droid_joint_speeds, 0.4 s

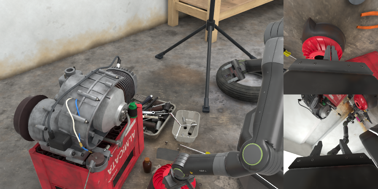R joints 26 3 37 102 -105 -165, 456 -36 315, -21 95 23, -67 3 -74, 58. L joints -26 39 79 55 -44 146, 224 514 106, 25 -6 -97, 21 98 -1, 2. Torso joints 229. Camera -332 1043 1117, 67 -47 -58, -60 -80 -4

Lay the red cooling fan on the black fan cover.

[0.00, 0.00, 0.00, 0.00, 0.00, 0.00, 0.47, 0.03, -0.03, -0.08, 0.03, 0.03, -0.07, 1.00, -0.001]
